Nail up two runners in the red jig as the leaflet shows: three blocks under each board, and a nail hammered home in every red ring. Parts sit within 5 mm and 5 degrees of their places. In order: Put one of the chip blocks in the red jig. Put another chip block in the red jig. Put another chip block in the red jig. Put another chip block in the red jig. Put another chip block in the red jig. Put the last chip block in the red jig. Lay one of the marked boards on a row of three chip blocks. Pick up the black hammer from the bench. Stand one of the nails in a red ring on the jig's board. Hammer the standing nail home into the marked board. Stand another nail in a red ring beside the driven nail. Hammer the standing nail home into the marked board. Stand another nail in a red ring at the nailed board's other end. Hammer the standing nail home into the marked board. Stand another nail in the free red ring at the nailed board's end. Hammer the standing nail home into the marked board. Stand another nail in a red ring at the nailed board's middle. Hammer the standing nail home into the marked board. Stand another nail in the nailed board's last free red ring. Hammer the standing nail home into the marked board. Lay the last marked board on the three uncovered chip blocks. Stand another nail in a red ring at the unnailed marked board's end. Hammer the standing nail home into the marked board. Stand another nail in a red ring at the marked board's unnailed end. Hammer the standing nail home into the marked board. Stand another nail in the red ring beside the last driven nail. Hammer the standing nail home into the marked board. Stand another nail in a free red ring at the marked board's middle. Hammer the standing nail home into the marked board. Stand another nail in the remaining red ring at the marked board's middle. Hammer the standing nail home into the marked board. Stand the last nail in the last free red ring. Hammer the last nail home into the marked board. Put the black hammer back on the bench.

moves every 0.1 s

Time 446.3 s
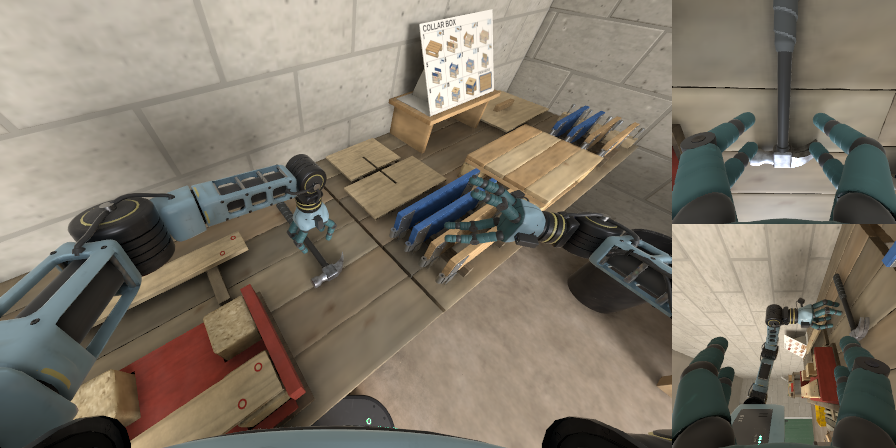C551 R563589334403500525500600500112t519434631i519566631m481566631r481434631e625569246 L483635349500600500581500558060t519538631i519462631m481462631r481537631e426568299 E500550

hold
hold
hold
L500503498t500495500i500505500m500505500r500495500
L501507496
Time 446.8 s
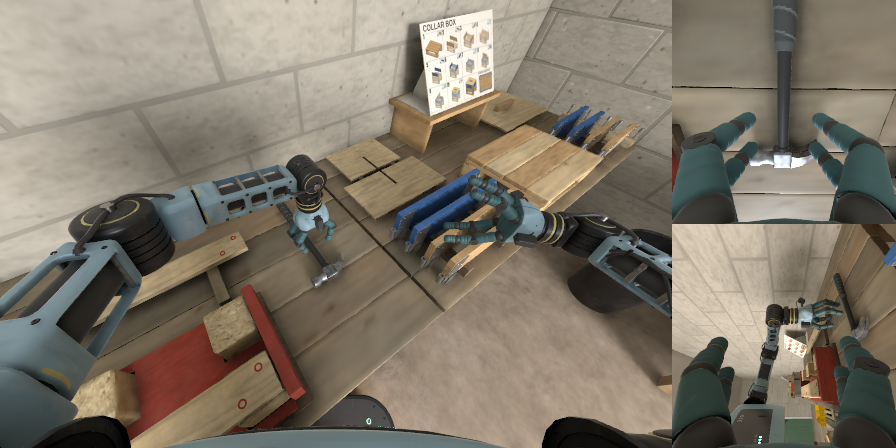C551 R562589334403500524500600500112t519434631i519566631m481566631r481434631e625569246 L483636349500600500581500558055t519536631i519464631m481464631r481536631e426568299 E500550

L502515494500501500500t500495500i500505500m500505500r500495500
L502520493t500495500i500505500m500505500r500495500
L502524494t500497499r500496499
L500524495t500489498i500517496m500517496r500483496
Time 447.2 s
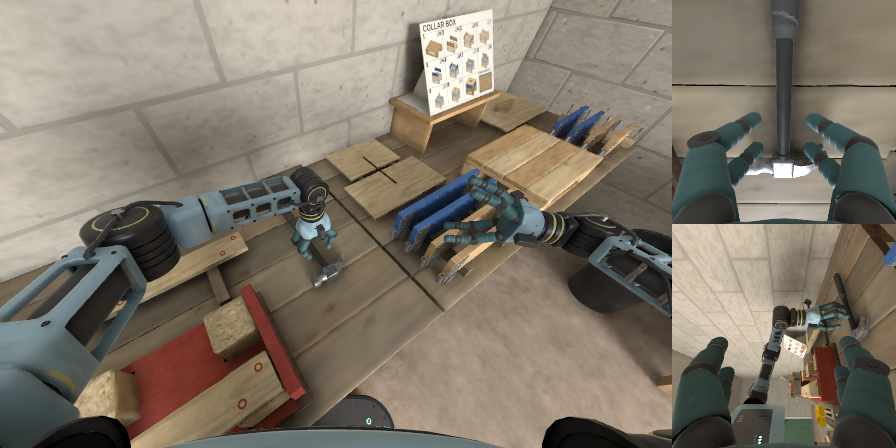C551 R562589334403500524500600500112t519434631i519566631m481566631r481434631e625569246 L484643348500600500582500557044t519530631i519470631m481470631r481530631e427571299 E500550

L500524497t500496500i500507499m500507499r500493499
L499522498t500501501i500499501m500499501r500502501
L499515499i500494502m500494502
Li500495501m500495501
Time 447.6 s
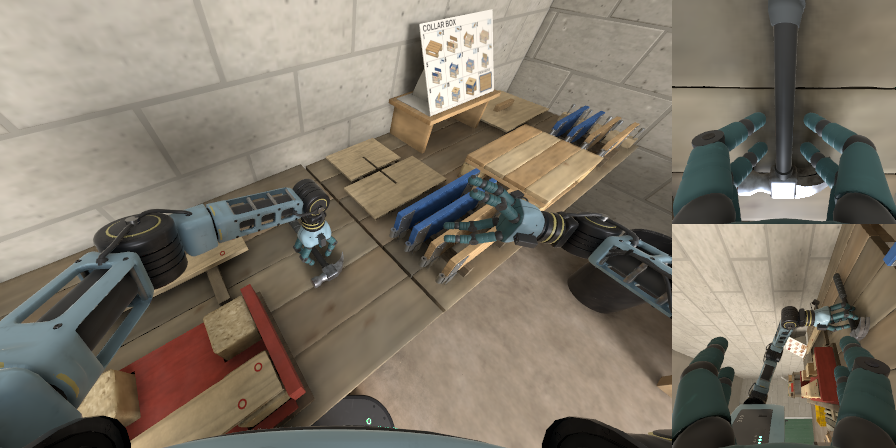C551 R562589334403500525500600500112t519434631i519566631m481566631r481434631e625569246 L484650347500600500582500557039t519529631i519473631m481473631r481528631e429574298 E500550

hold
L499500499t500495500i500505500m500505500r500495500
hold
Lt500495500r500494500
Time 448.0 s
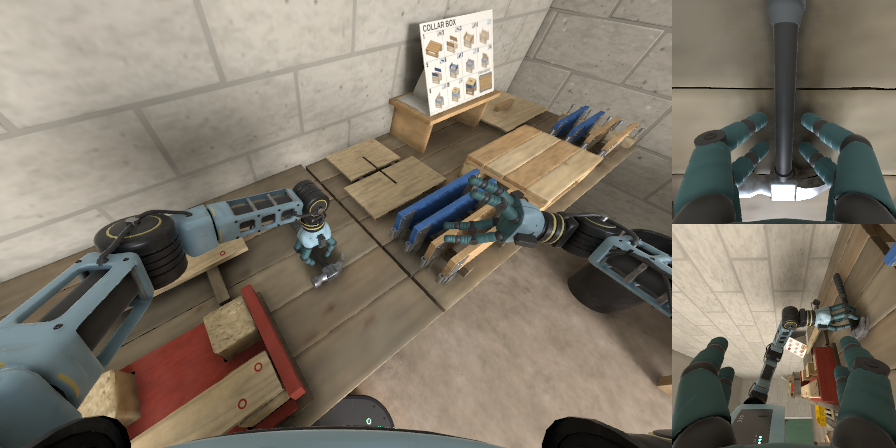C551 R562589334403500524500600500112t519434631i519566631m481566631r481434631e625569246 L484650347500600500582500557034t519525631i519475631m481475631r481525631e429575298 E500550

Lt500495500i500505500m500505500r500494500
Lt500495500i500505500m500505500r500495500
Lt500495500i500505500m500505500r500494500
Lt500495500i500505500m500505500r500494500
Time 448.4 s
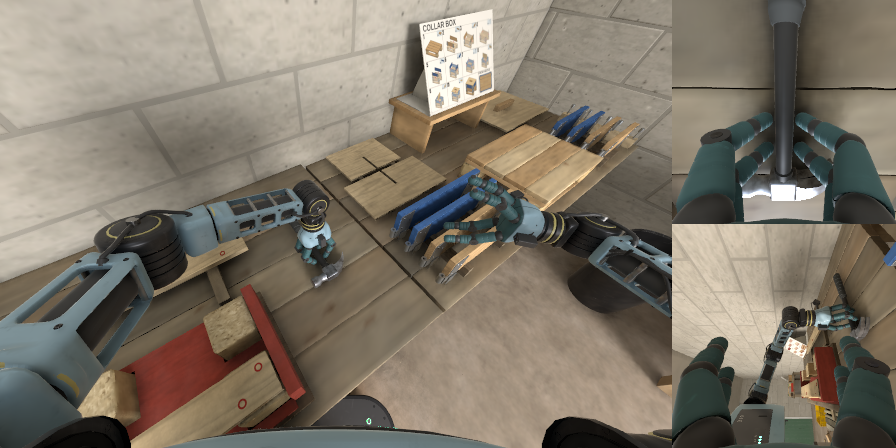C551 R562589334403500524500600500112t519434631i519566631m481566631r481434631e625569246 L485650347500600500582500557021t519519631i519481631m481481631r481518631e429575298 E500550

Lt500495500i500505500m500505500r500495500
Lt500495500i500505500m500505500r500497500
Lt500499499i500502499m500502499r500498499
Lt500490495i500516493m500516493r500483493
Lt500480490i500529484m500529484r500470484
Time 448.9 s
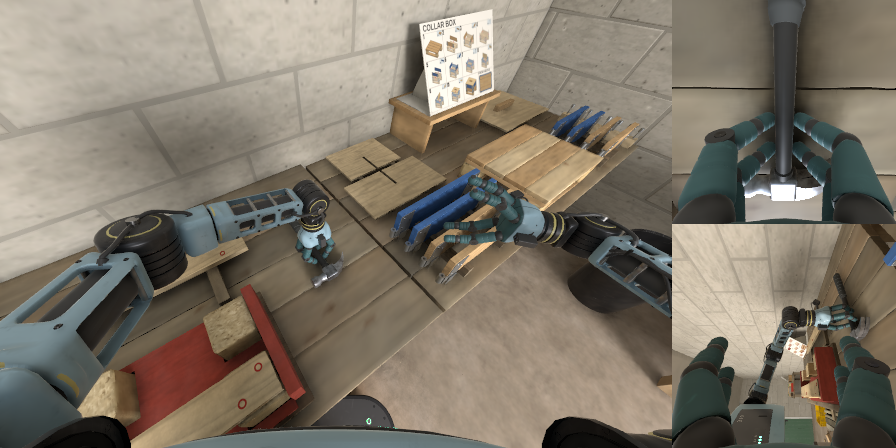C551 R562589334403500524500600500112t519434631i519566631m481566631r481434631e625569246 L484650347500600500582500557017t519517631i519484631m481483631r481517632e429575298 E500550

Lt500474486i500537476m500537476r500462475
Li500536477m500536477r500463476
Lt500476487
Lt500476488r500464477
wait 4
L498497499
hold
hold
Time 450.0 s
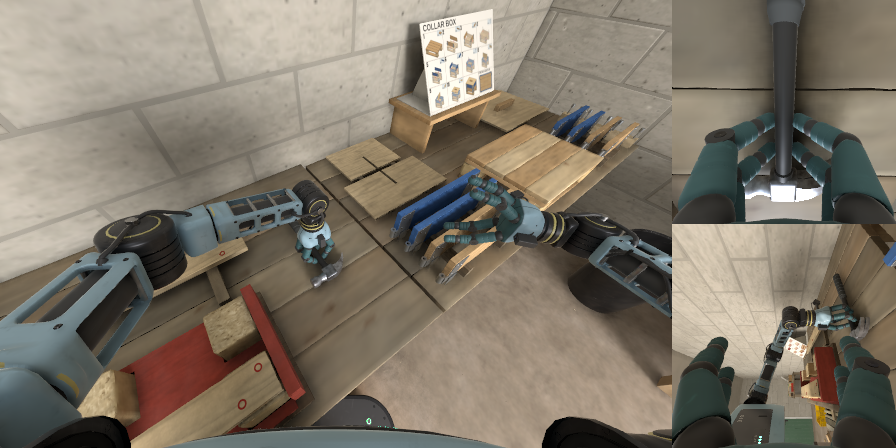C551 R562589333403500524500600500112t519434631i519566631m481566631r481434631e625569246 L484650347500600500582500557013t519514630i519485630m481485630r481515631e429575297 E500550

hold
L499490499
L499481499
L500466499
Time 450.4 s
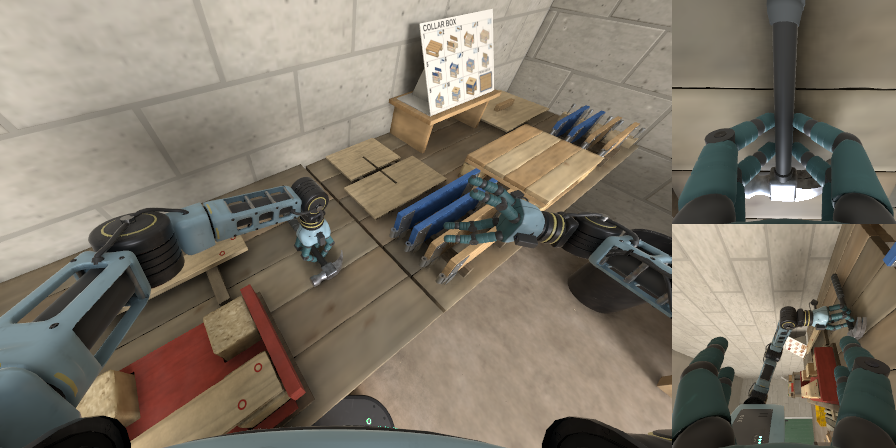C551 R562589333403500524500600500112t519434631i519566631m481566631r481434631e625569246 L484648347500600500582500558013t519514630i519485630m481485631r481515631e428574298 E500550

L500453498
L500447496501501498500
L500448494501502496500
L501455490501503493500
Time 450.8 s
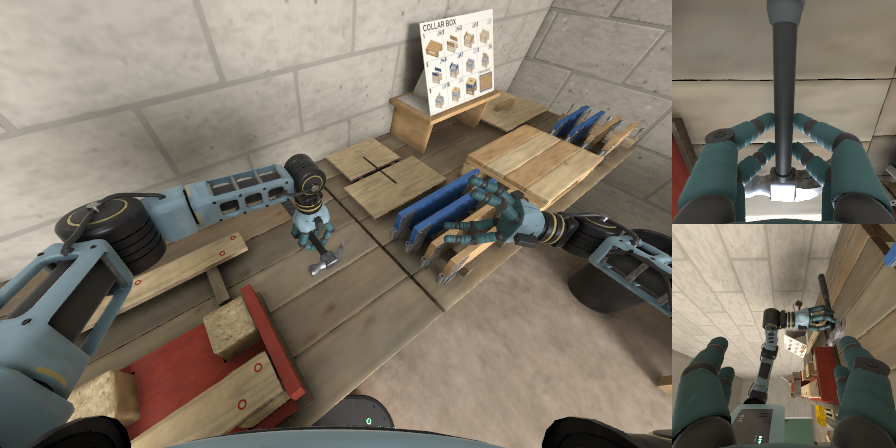C551 R562589333403500524500600500112t519434631i519566631m481566631r481434631e625569246 L485630346503600501583497556013t519514630i519485630m481485631r481515631e423567298 E500550

L502461486501504490500
L503469481501506487500
L504475478502507484500
L505480475503508481500
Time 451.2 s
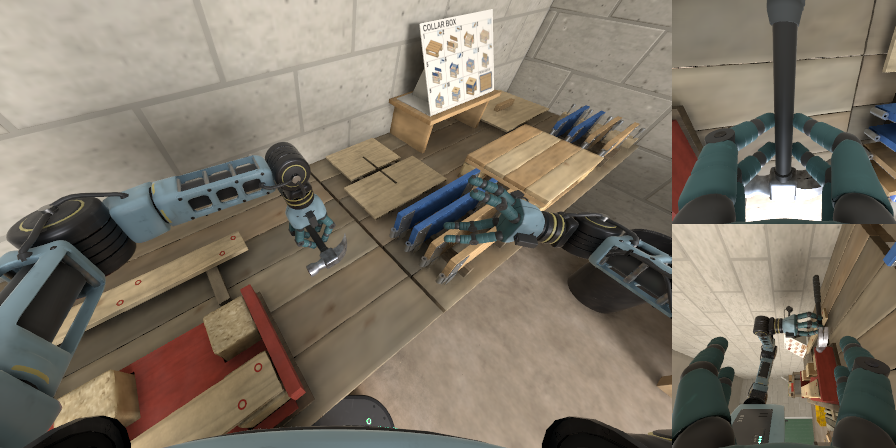C551 R562589333403500524500600500112t519434631i519566631m481566631r481434631e625569246 L487620340519598503585482550013t519514630i519485631m481485631r481514631e414565296 E500550

L505482473503508480500
L505482472503509479500
L505483472503509479500
L506483473503509479500
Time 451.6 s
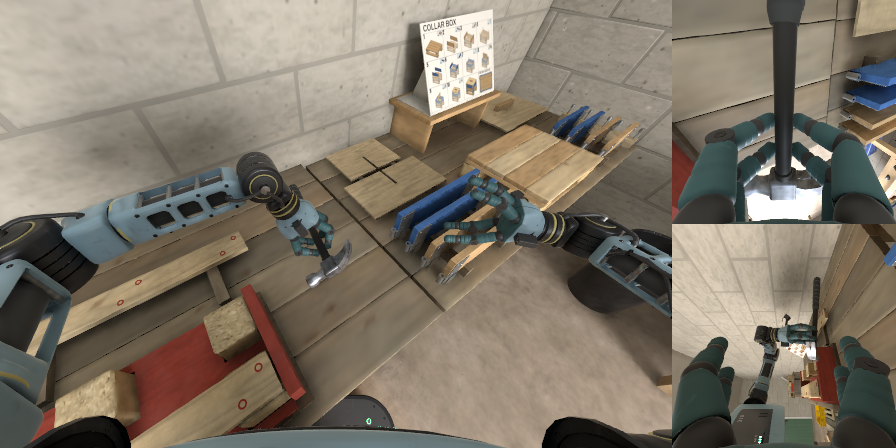C551 R563589333403500524500600500112t519434631i519566631m481566631r481434631e625569246 L490615331543590505582459540013t519514630i519485631m481485631r481514631e403567288 E500550

L506483473503509479500
L506483473503509479500
L506483472503509479500
L506483473503509479500
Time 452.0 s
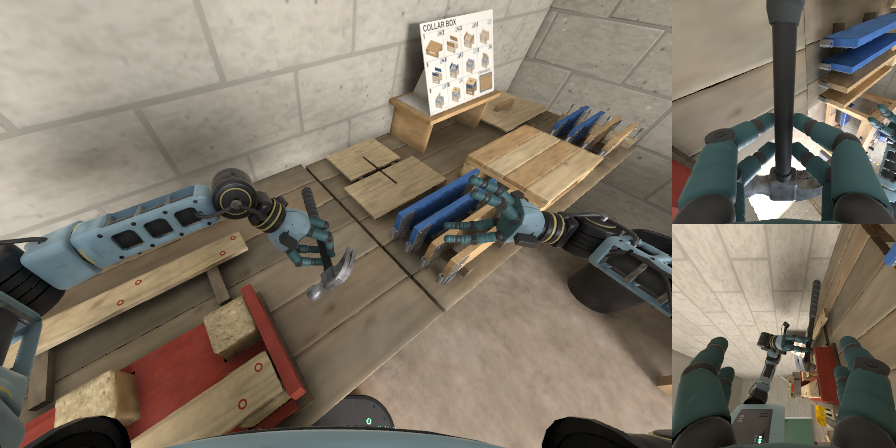C551 R563589334403500524500600500112t519434631i519566631m481566631r481434631e625569246 L492610323561579503575441531013t519514630i519485631m481485631r481514631e394570280 E500550

L506483473503509479500
L506484473503509479500
L506484473503509479500
L506484473503509479500
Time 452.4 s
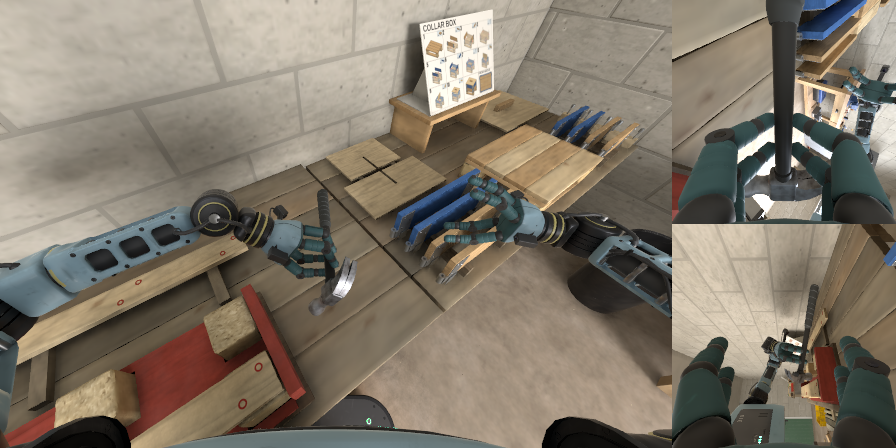C551 R563589334403500524500600500112t519434631i519566631m481566631r481434631e625569246 L496604313581559497558421519013t519514630i519485631m481485631r481514631e389573272 E500550

R498499498 L506484474503509479500t500478489
R492499498 L507484474503509479500
R483499498 L507485474504509479500
R468500498 L507485473504509479500
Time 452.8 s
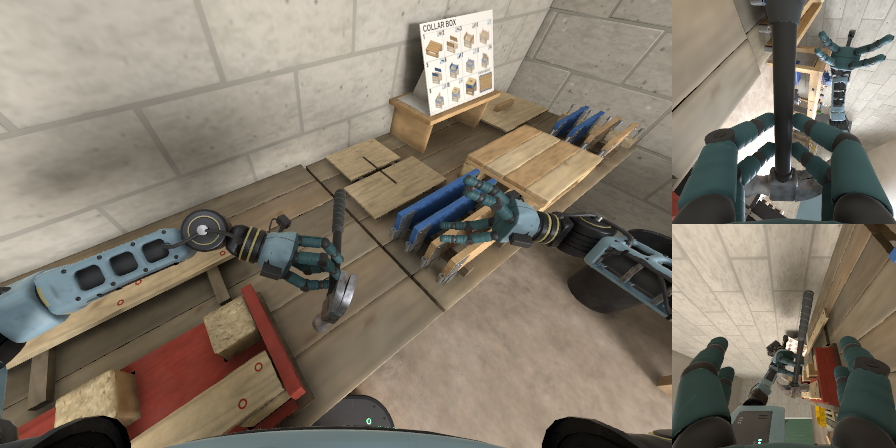C551 R559589334403500524500600500112t519434631i519566631m481566631r481434631e625569247 L499598304592538490538408510013t519514630i519485631m481485631r481514631e386577265 E500550

R454499498 L507485473503508479500
R445499497 L507485474503509479500
R441498497 L507485474503509479500e505518489
R440499497 L507485474503509479500
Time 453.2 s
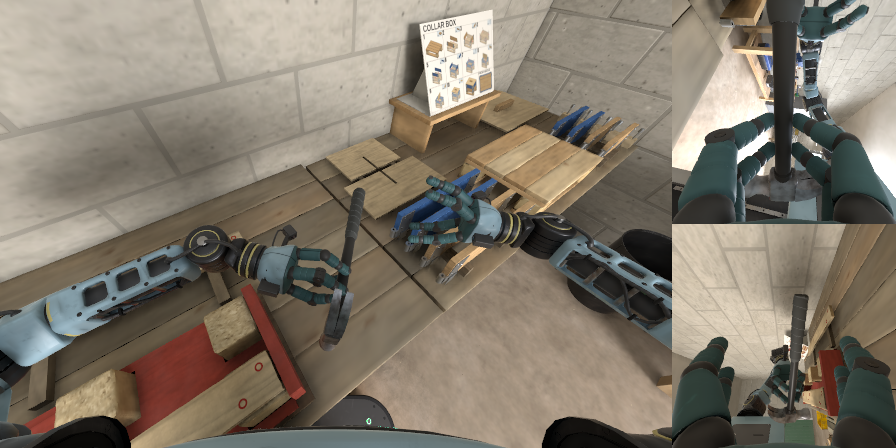C551 R540589333403500524500600500112t519434631i519566631m481566631r481434631e623575249 L502593295597514481515401503013t519514630i519485631m481485631r481514631e387583260 E500550

R443499498 L507485475503508481500
R460499498 L505489482502505486500
R479499498 L502494490501503493500
R494499498
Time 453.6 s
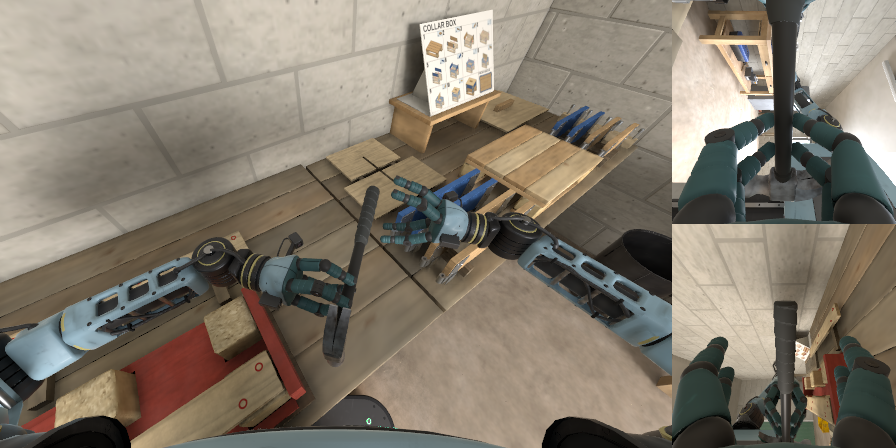C551 R528589333403500524500600500112t519434631i519566631m481566631r481434631e619581253 L504590290597500476500400500013t519514630i519485631m481485631r481514631e389588257 E500550

hold
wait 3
R500500499 L500499499
R501500499
hold
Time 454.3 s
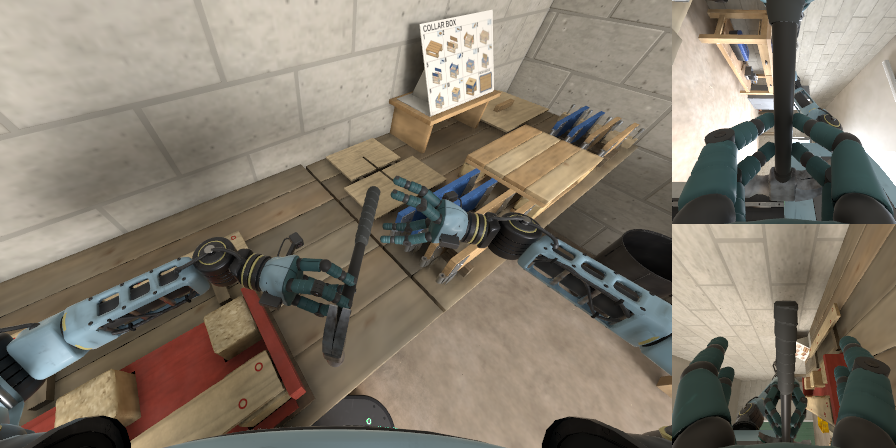C551 R528589333403500524500600500112t519434631i519566631m481566631r481434631e619581253 L504590290597500475500400500013t519514630i519485631m481485631r481514631e389588257 E500550

hold
L500499498
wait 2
R492499501
R483499503
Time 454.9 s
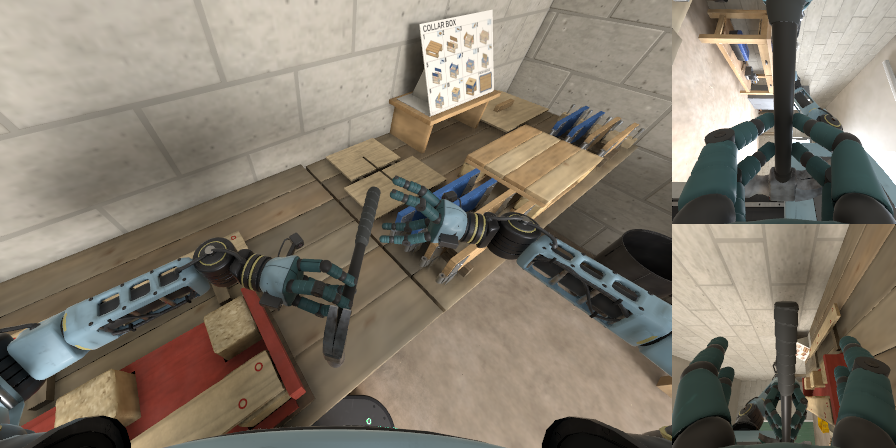C551 R527589333403500524500600500112t519434631i519566631m481566631r481434631e619581253 L504590289597500475500400500013t519514630i519485631m481485631r481514631e389588257 E500550

R468499508500500499500
R456500511
R449500513
R449499513500501500500 Lt500478490i500537476m500537476
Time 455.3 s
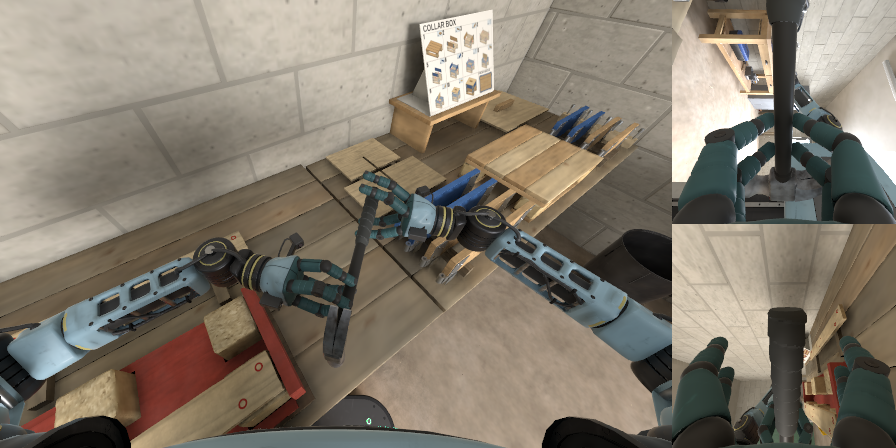C551 R514589336403500524500600500112t519434631i519566631m481566631r481434631e613586261 L504590289597500475500400500013t519514630i519485631m481485631r481514631e389589257 E500550

R457499510
R467499507
R481499503
hold
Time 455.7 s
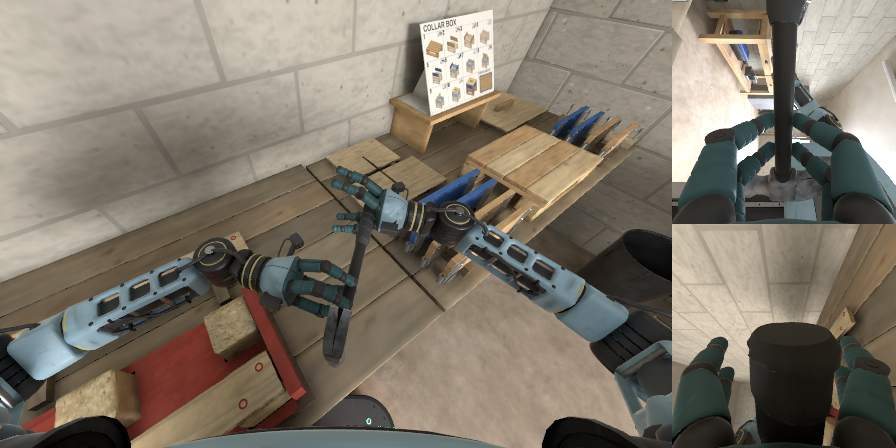C551 R501589340403500525500600500112t519434631i519566631m481566631r481434631e606589269 L504590289597500475500400500013t519514630i519485631m481485631r481514631e389588257 E500550

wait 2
R500500499
hold
Rt500506502i500497501m500497501r500503502
Rt500530509i500484506m500486506r500515506
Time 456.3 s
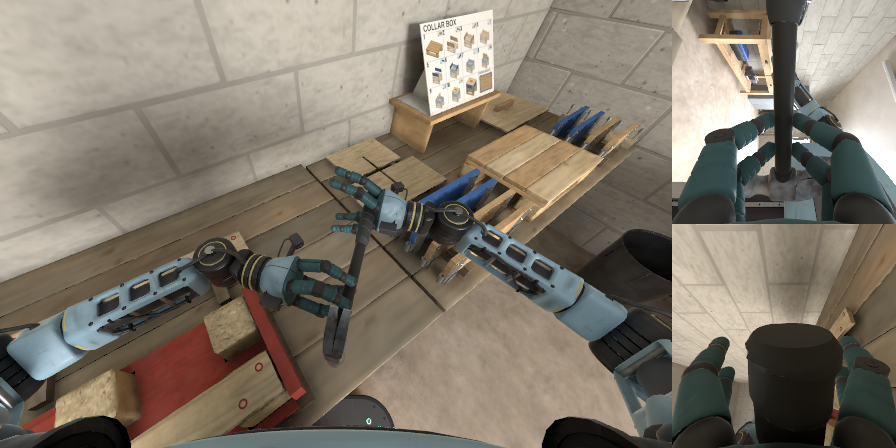C551 R501589340403500525500600500111t519438633i519565632m481565632r481436632e606589269 L504590289597500475500400500013t519514630i519485631m481485631r481514631e389588257 E500550

Rt500558507i500465509m500468509r500533509
Rt500577494i500452507m500452507r500542508
Rt500571480i500459503r500541503
Ri500472500m500476501r500524501
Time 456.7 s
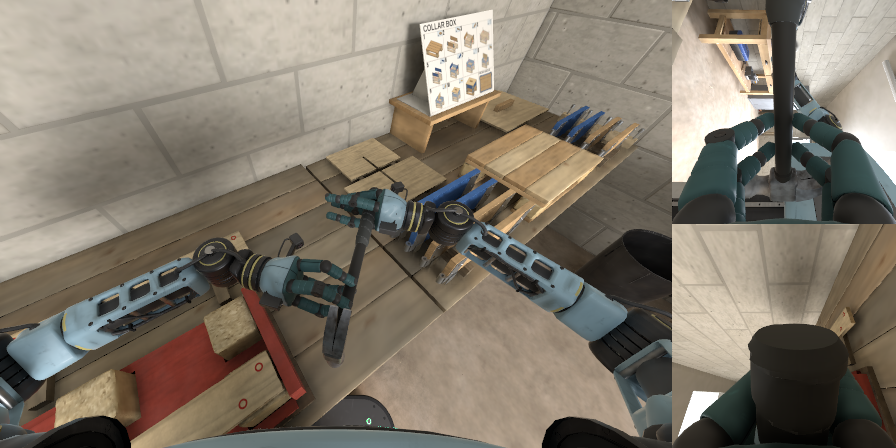C551 R501589340403500525500600500000t519513633i519524640m481525641r481473641e606589269 L504590289597500475500400500013t519514630i519485631m481485631r481514631e389588257 E500550

Ri500484499m500491500
Rt500516488i500483499m500495500r500508499
Rt500517486i500483499m500493499
Rt499521484i500479498m500489498
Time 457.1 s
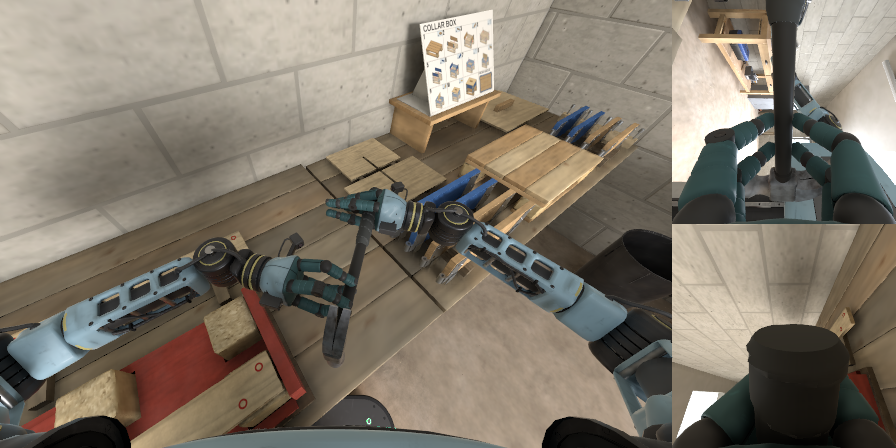C551 R501589340403500525500600500000t519518630i519528641m481517641r481487640e606590269 L504590289597500475500400500013t519514630i519485631m481485631r481514631e389588257 E500550

Rt499523481i500477497m500489498
Rt499526479i500474496
Rt500527478i500471496m500494498
Rt500527477i500468495
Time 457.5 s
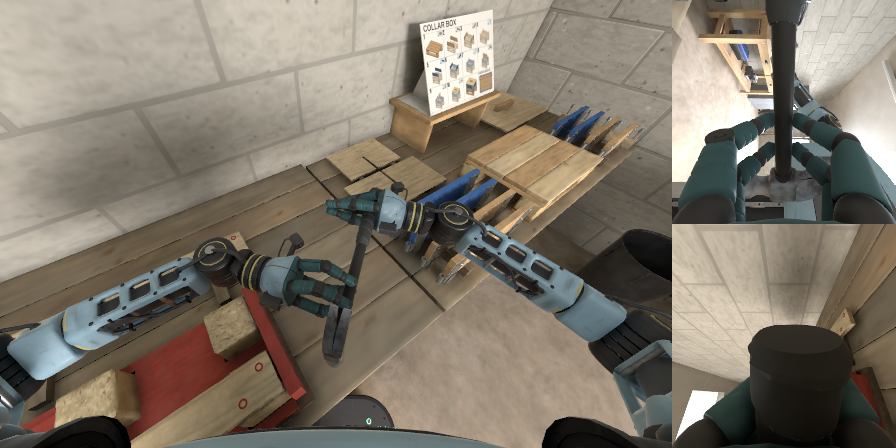C551 R501589340403500525500600501000t519520629i519531641m481508639r481489640e606590269 L504590289597500475500400501013t519514630i519485631m481485631r481514631e389589257 E500550

Rt500528476i500465494m500496499
Rt500528475i500462493m500495499
Rt500528474i500460492
Rt500528474i500458491m500497499
Rt500529473i500455490m500498500
Ri500453488m500499500
Rt499530472i500451487m500499500
Ri500449486m500499500
Rt499530471i500447484
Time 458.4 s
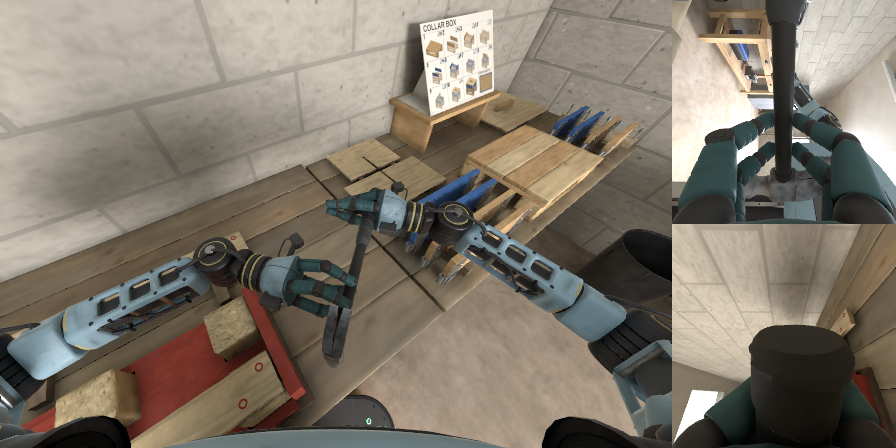C551 R501589340403500525500600501000t518521628i519530641m481511640r481489640e606590269 L504590289597500475500400501013t519514630i519485631m481485631r481514631e389588257 E500550

Ri500445483
Rt500531470i500444481
Ri500442480
Rt500532469i500441479
Rt500532468
Rt500532467m500494498
Rt500533467
Rt500533466
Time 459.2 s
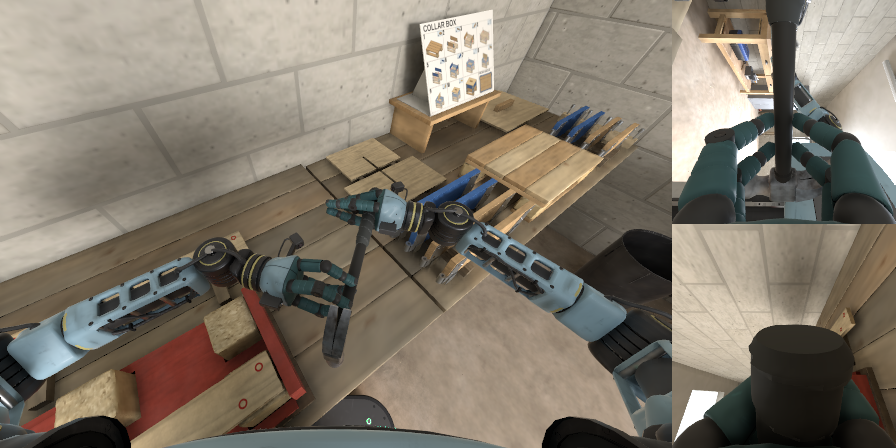C551 R501589340403500525500600501000t519520629i519529641m481510639r481489640e606590269 L504590289597500475500400501013t519514630i519485631m481485631r481514631e389588257 E500550

hold
Rt500534465
Rm500499500
Rm500500501
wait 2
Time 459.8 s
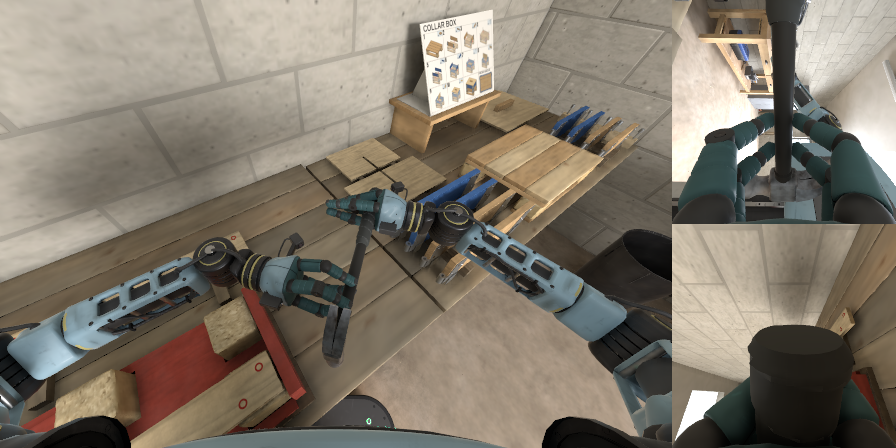C551 R501589340403500525500600501000t519520629i519529641m481512640r481489640e606590269 L504590289597500475500400501013t519514630i519485631m481485631r481514631e389588257 E500550

Rm500498499
Rm500495499
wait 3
Rm500498499
Rm500498499
Rm500497499
